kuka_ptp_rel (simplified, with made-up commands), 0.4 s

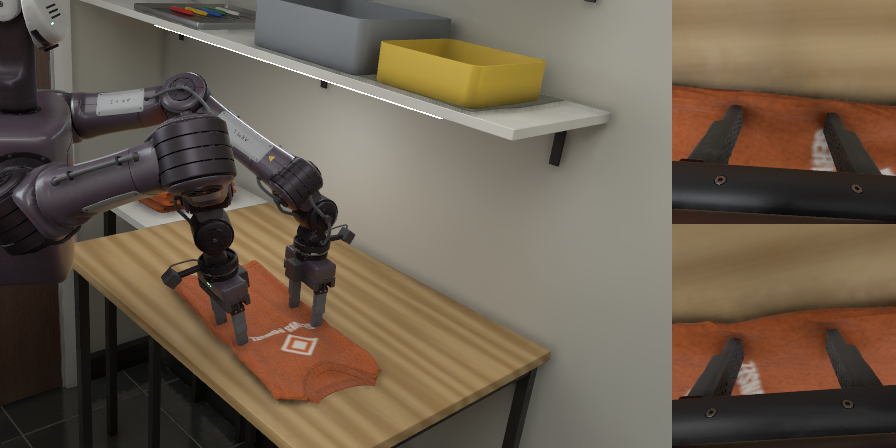R joints -56 146 52 129 -55 -1 162, 407 -114 18, 22 7 -97, -30 95 0, 71. L joints 108 -14 -127 55 -64 37 0, 560 -65 16, 0 0 -100, 30 -95 0, 71. Torso joints 597. Base. Camera 169 -1290 722, 31 87 -37, 95 -29 10

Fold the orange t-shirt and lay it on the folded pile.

R: PTP_REL {A1 0.13, A2 -0.33, A3 -0.19, A4 0.19, A5 0.03, A6 -0.08, A7 -0.26}
R: GRIP(67.4)
L: PTP_REL {A1 -0.18, A2 -0.63, A3 -0.30, A4 -0.91, A5 -0.06, A6 0.42, A7 -0.15}
L: GRIP(67.8)
